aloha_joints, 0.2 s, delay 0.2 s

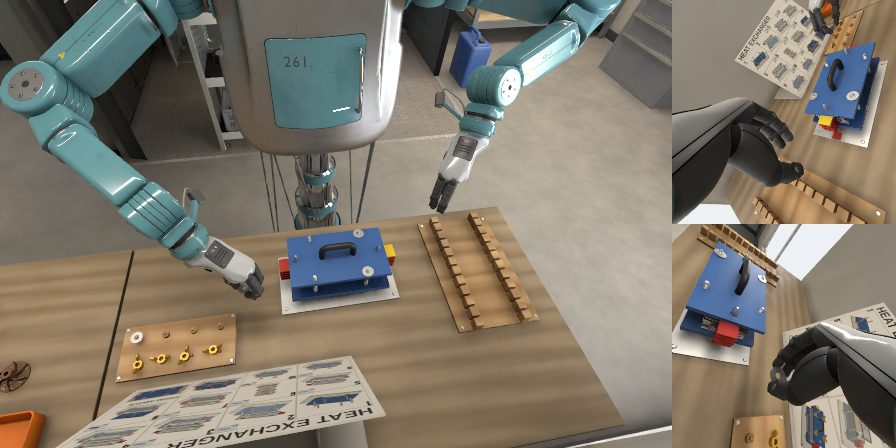R joints 58 52 -78 96 81 -43 -22, 461 -194 134, 0 -1 -100, 51 86 0, 15, tips 15 32 124, 24 63 125, 6 62 125. L joints 72 74 -93 136 47 -47 40, 360 221 213, 1 0 -100, -82 57 -1, 32, tips 15 -23 124, 24 -70 125, 7 -70 125. Torso joints 458. Base. Camera 796 -80 733, -60 11 -79, 16 99 2
[1.265, 1.300, -1.621, 2.370, 0.815, -0.827, 0.698, 0.33, 0.015, -0.023, 0.124, 0.024, -0.070, 0.125, 0.007, -0.070, 0.125, 1.019, 0.908, -1.354, 1.684, 1.410, -0.747, -0.381, 0.16, 0.015, 0.032, 0.124, 0.024, 0.063, 0.125, 0.006, 0.062, 0.125, 0.458, 0.000, 0.000, 0.000]

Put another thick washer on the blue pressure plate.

[1.266, 1.301, -1.620, 2.371, 0.817, -0.828, 0.698, 0.33, 0.015, -0.023, 0.124, 0.024, -0.070, 0.125, 0.007, -0.070, 0.125, 1.046, 0.673, -1.383, 1.743, 1.114, -0.823, 0.001, 0.01, 0.017, 0.043, 0.121, 0.023, 0.057, 0.123, 0.006, 0.056, 0.123, 0.458, 0.000, 0.000, 0.000]
